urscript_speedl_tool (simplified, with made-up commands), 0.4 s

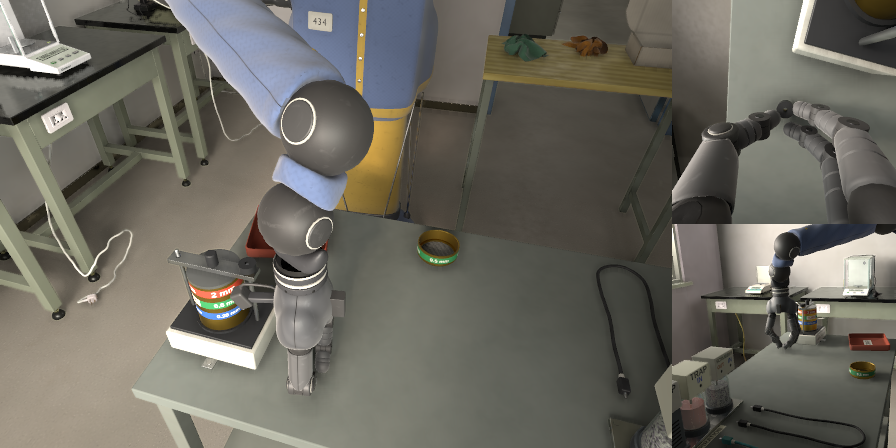R -42 550 360, 1 100 0, 13 0 99, 9, tips 0 -16 177, 15 20 178, -15 10 176. Base. Camera 580, -1 63 77, 100 1 0

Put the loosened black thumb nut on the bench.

speedl(in_tool([0.000, 0.001, 0.010, 0.00, 0.00, 0.00]), a=5)
rq_move(255)
set_thumb([0.000, -0.003, 0.001])
set_index([0.000, 0.000, 0.000])
set_middle([0.000, 0.000, 0.000])
set_base([0.000, 0.000, 0.000])
